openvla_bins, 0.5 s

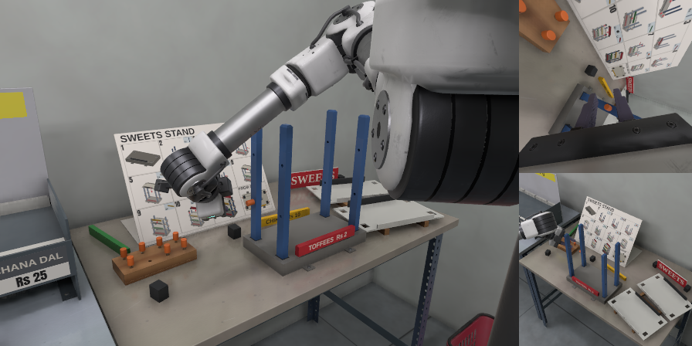R -86 62 811, 17 28 94, -18 -93 31, 30. Base. Camera 457, 1 -95 -31

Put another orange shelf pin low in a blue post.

90 134 120 112 105 194 69 128 128 128
